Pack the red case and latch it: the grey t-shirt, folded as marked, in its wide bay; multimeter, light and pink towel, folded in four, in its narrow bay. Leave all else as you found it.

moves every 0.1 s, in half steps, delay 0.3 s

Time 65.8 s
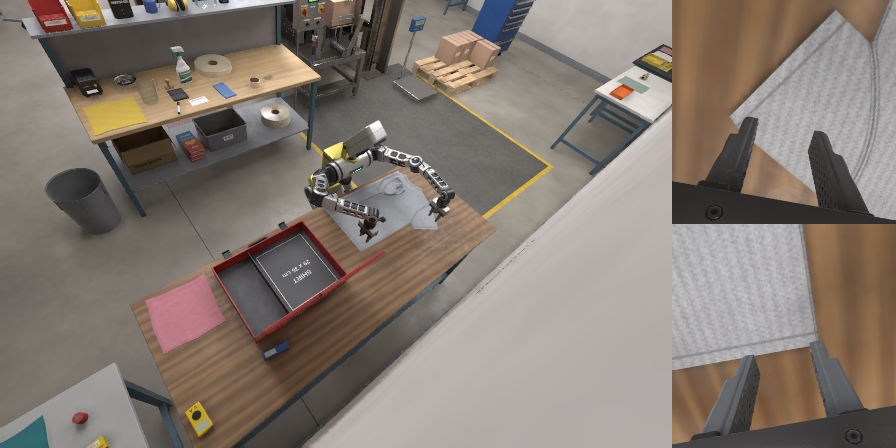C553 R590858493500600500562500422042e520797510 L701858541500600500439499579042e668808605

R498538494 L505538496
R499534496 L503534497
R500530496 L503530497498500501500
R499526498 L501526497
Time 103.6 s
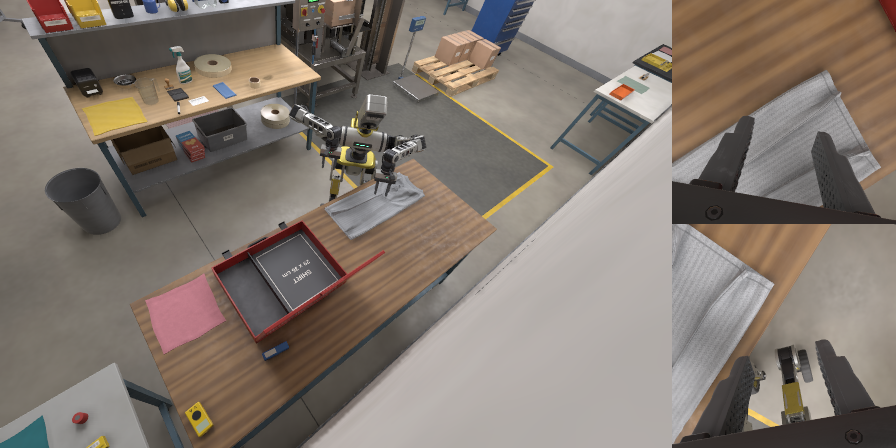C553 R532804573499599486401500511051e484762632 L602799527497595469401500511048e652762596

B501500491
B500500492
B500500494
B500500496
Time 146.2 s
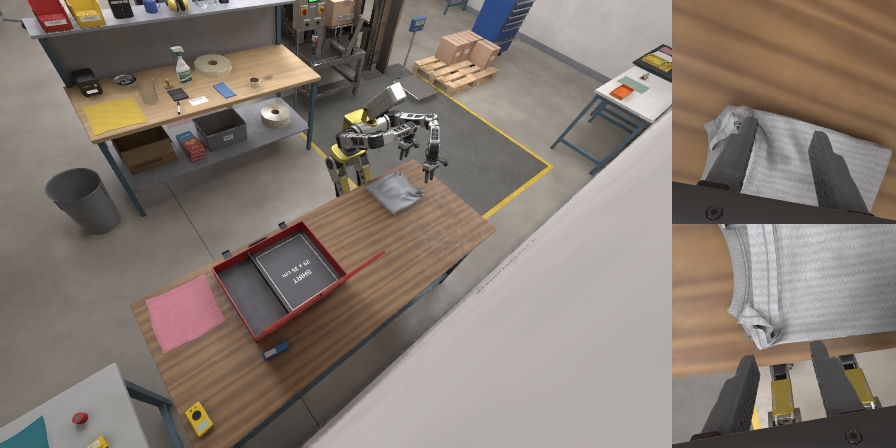C553 R657826637507599488426498432042e595770600 L691826589517595473426494433042e694779675

R497500499 B500500425
L497500499 B500500425
B500500427
L500500500 B500500431
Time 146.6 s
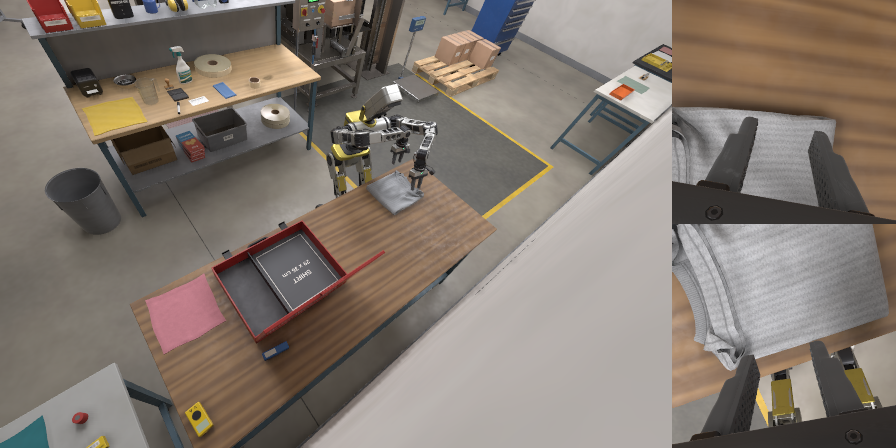C553 R641826623504599487412498452042e575770601 L664826569510595470412494452042e687779654

B500500438
B500500446
R503500501 L503500501 B500500455
B500500465
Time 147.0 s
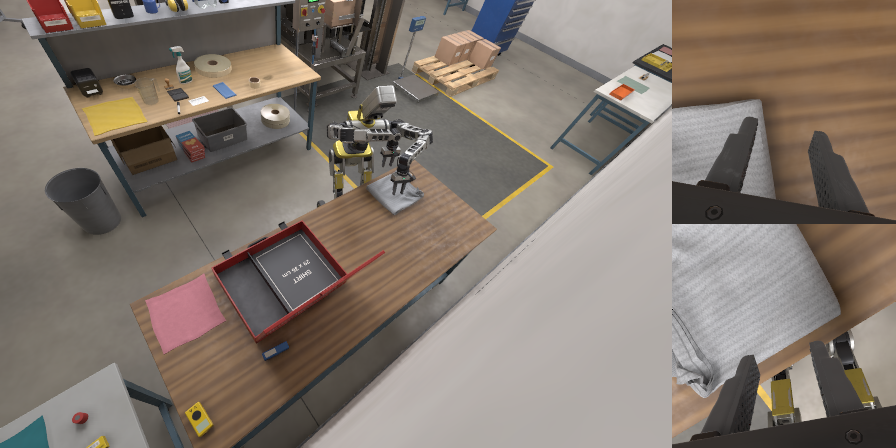C553 R625826614502599486404498472042e555770607 L634826556503595469404494473042e676779633

B500500476
B500500489
L503500501
hold
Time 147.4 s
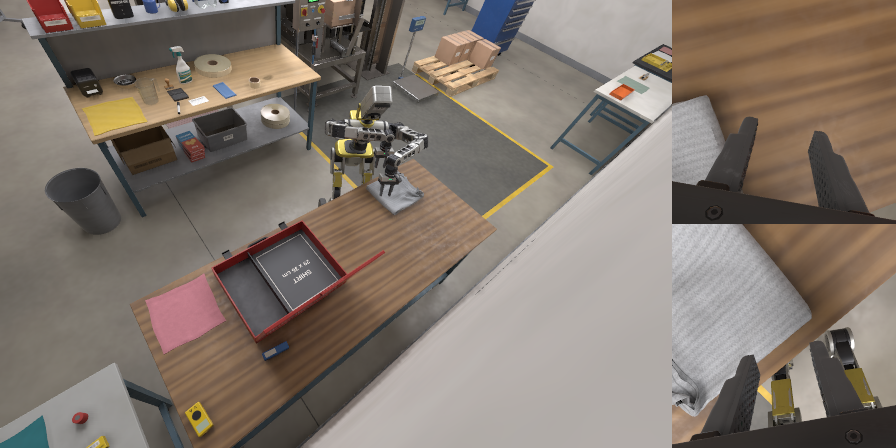C553 R615826610500599486401498484042e543770613 L618826551500595469401494484042e667779622

hold
R500500500
hold
hold
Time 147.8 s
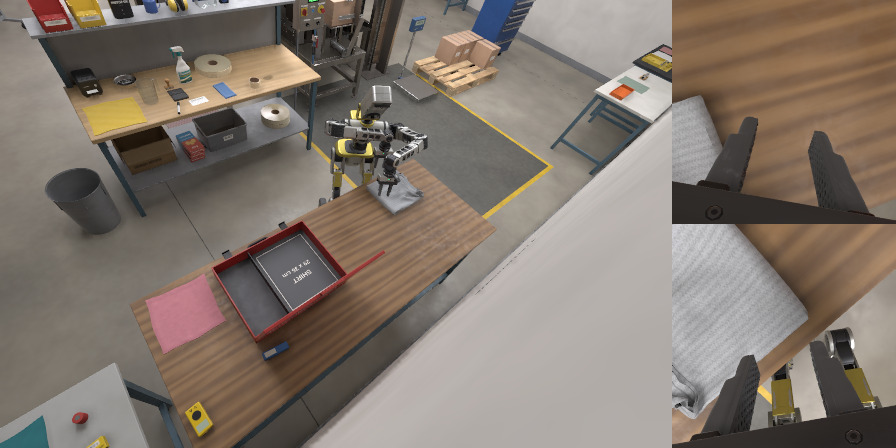C553 R614826610500599486401498486042e542770614 L616826551499595468401494486042e666779621

R498504501502496499500 L510504498504508494500
R494510502503494497500 L520506496508518488500
R494512500503494497500 L522508495509526485500
R494512500503494497500 L523508497509532485500
R494512502503492497500 L523508497509534485500
R494512500503492497500 L523508497510534487500
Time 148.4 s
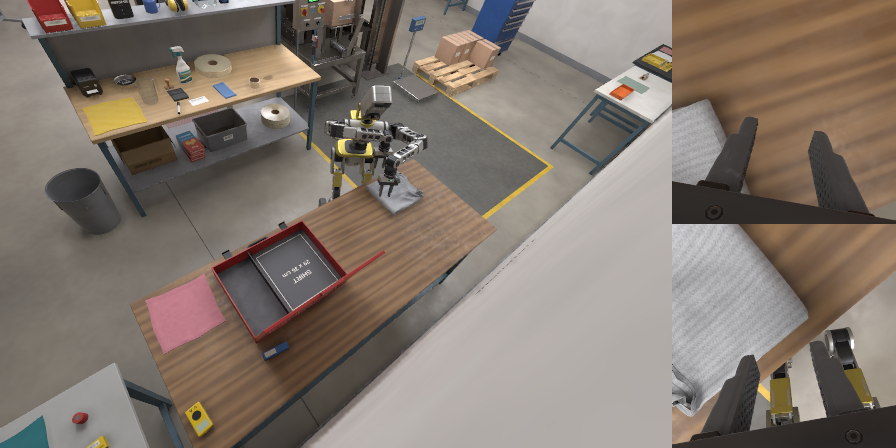C553 R613827610501599487401499483042e541770613 L618827551501596471400499493042e665779620

R494512500503494497500 L520510496510534487500
R494514500503494497500 L520510496510532487500
R496514500503494497500 L521510498510532487500
R496512500503492497500 L521512498511534489500
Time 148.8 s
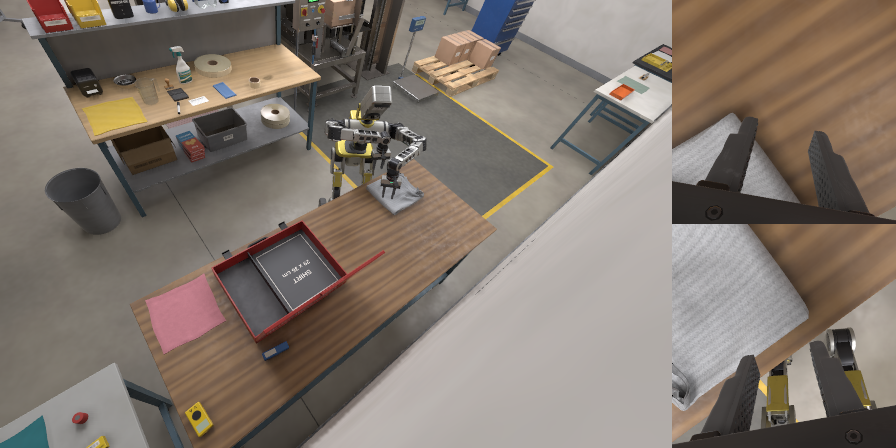C553 R612830610504599490403502478042e538773612 L623829550505597478402509518042e665781619

R496512501503492497500 L520512501511534491500
R496514500503494497500 L517512500510534492500
R496514500501494497500 L517512500510534492500
R496514500501494497500 L518512501512534493500
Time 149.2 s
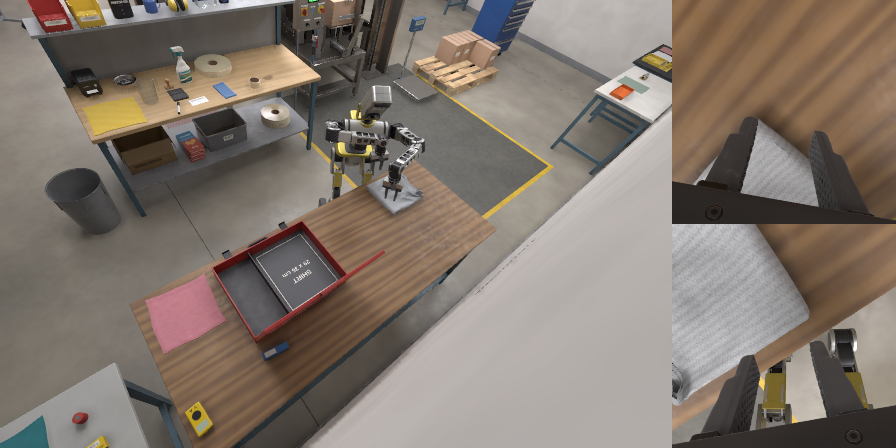C553 R611833610507599492404505473042e535775610 L627831550509598484411515543042e663784618

R496514500503492497500 L516512502512534493500
R497514499503492497500 L514512503510534494500
R497514499501494497500 L513514506511534496500
R497516499501494497500 L513514506509534496500
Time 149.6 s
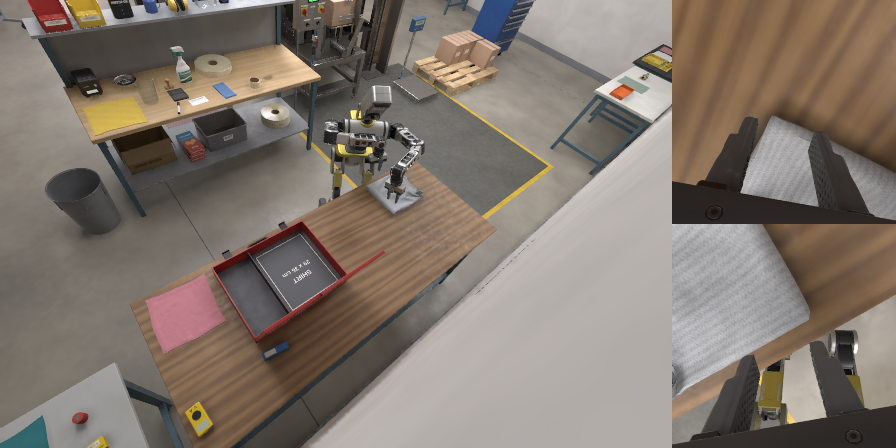C553 R610836610510599494405507468042e532778609 L631834550511599490427515566042e663786617

R497516499501494497500 L512514504509534496500
R497516499501494497500 L511514506510534498500
R497516499501492497500 L510514509510534498500
R497516499502492499500 L510516509510534498500
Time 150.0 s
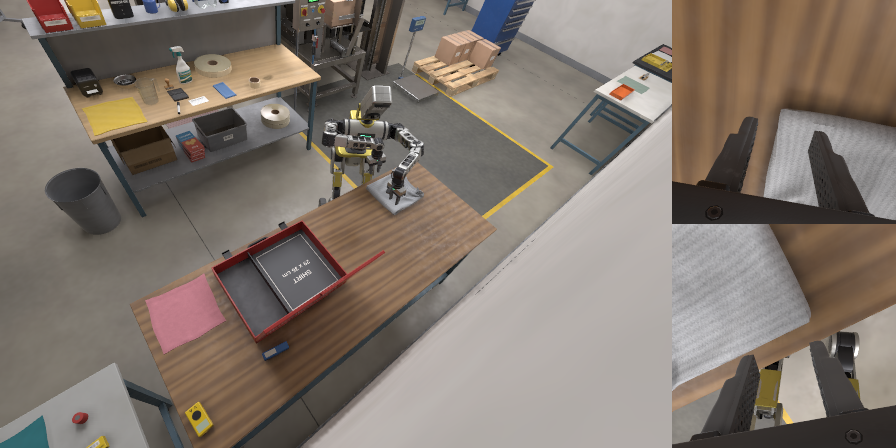C553 R609839610512599496408510463042e530781608 L634837551513599495447511584042e663788616

R497516497502494499500 L509516507511534500500
R499516496501494497500 L509516507511534500500
R499518498501494497500 L508518510511534500500
R499518498499494498500 L508520510509534501500
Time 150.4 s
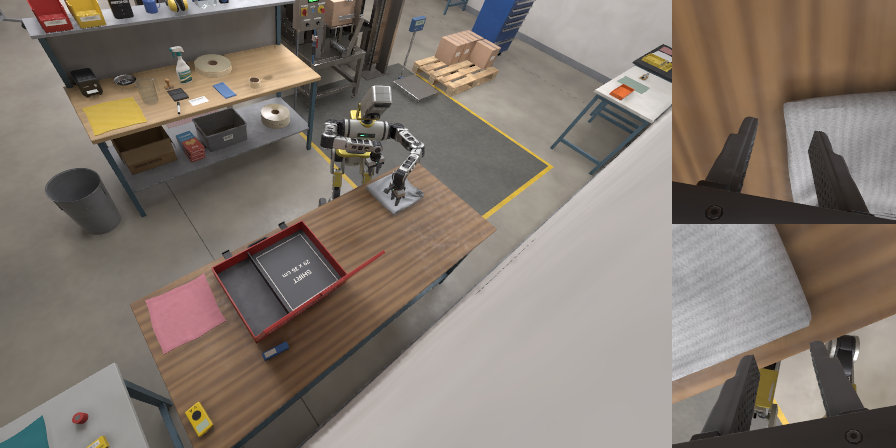C553 R609843610514599498410512458042e529784607 L637840552514599499471505596042e665790616

R499516498499492498500 L507518508510534503500
R499518498502492499500 L509518507510534503500
R499518496502494499500 L509520507510534503500
R500518496501494497500 L508522510510534503500
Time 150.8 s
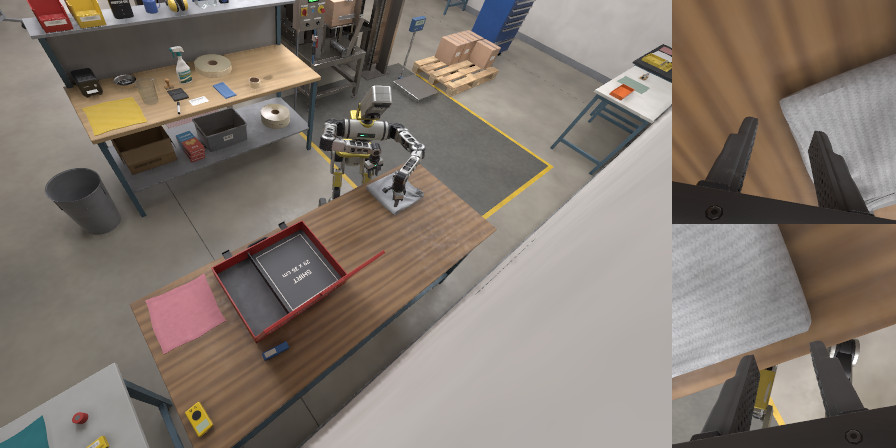C553 R608846609515599499412514455042e528786606 L638843554514599503494498600042e666792616

R499520496501494497500 L508522510510534503500
R499520496502494499500 L507522508510534503500
R501518497500492500500 L507522508510534504500
R501520497500494500500 L507522508509534505500
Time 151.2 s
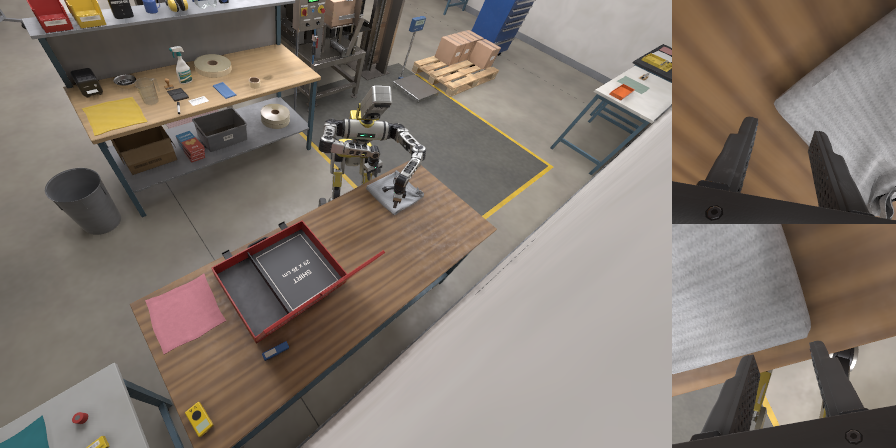C553 R608850609517599501415515449042e527789605 L640848556513599507524490597042e668795615

R501520497502494499500 L507524508509534505500
R500520496501494497500 L507526508509534505500
R500522496499492498500 L507526508509534507500
R500522496500492500500 L507524508509534507500
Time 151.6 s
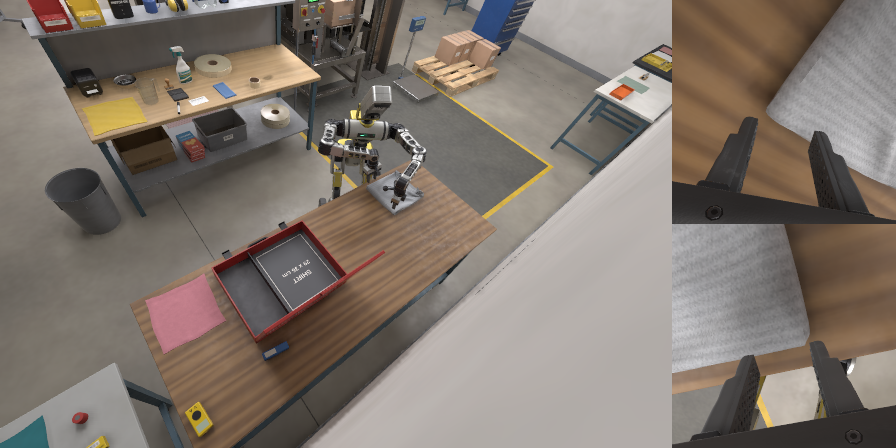C553 R608855608517599503418516445042e527792604 L642853558512599511549485586042e670798615

R500520496502494499500 L507526508507528506500
R500520496502494499500 L507524506505522507500
R501512497 L503514503503512503500
hold
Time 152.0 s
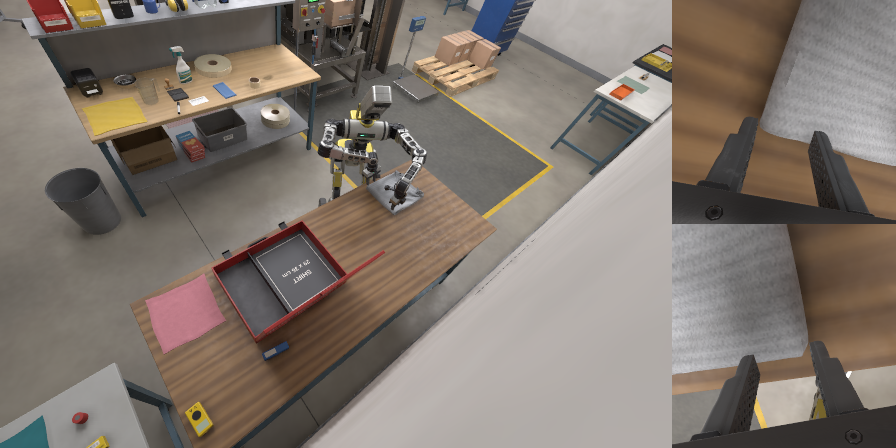C553 R608860607518598504421517441042e527796603 L644859560510598515571482569042e672801615

L500500500500500500500
hold
R500504500 L500504500
R500516500 L500516500
